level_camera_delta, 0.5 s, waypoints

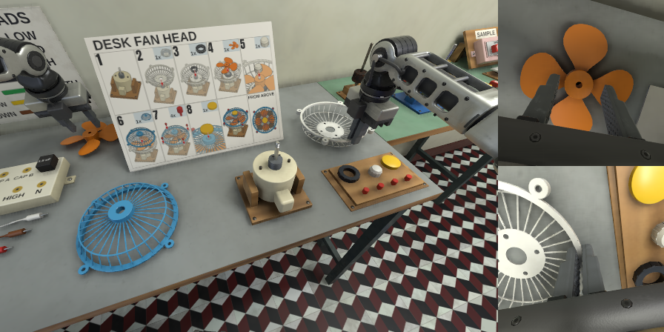R 280 370 447, 0 100 0, 31 0 -95, 6. L -454 359 489, -9 95 29, 95 -1 33, 50. Base. Head 2 47. Camera 414, 0 73 68, 100 0 0

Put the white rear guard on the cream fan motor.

R487397460500447500494 L500500500 B500500500 E499500
